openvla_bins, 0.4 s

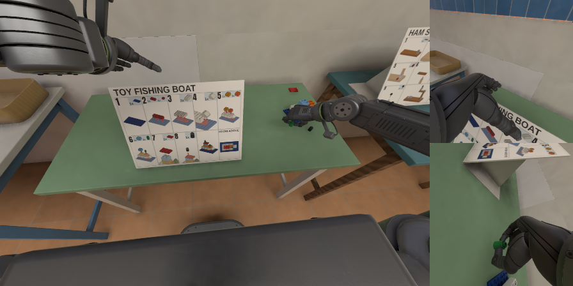R 317 -80 603, 15 25 96, -91 -35 24, 4, tips 15 26 90, 15 49 92, 5 37 55, -8 33 49, -18 33 44. L -166 -187 332, 46 -11 88, 79 50 -35, 81, tips 13 10 103, 18 -89 104, 3 -89 105, -11 -90 102, -24 -88 86. Base. Camera 534, 0 -56 -83

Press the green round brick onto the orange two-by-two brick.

180 85 150 128 141 146 0 128 128 128 128 128 128 128 129 127 128 128 128 128 129 128 128 128 128 128 128 128 255 128 128 128 128 128 128 128 128 128 128 128 128 128 128 128 128 128 128
